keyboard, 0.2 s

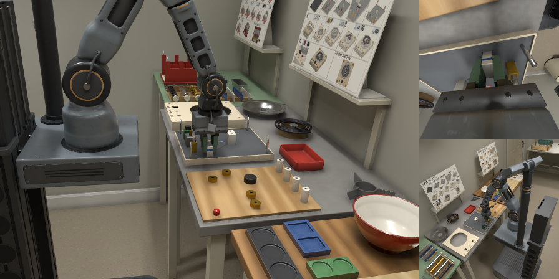R 18 457 1009, 1 100 0, -97 1 -22, 17. Base. Camera 501, 2 40 92, 100 -5 0

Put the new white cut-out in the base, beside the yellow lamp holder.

> f1 x17
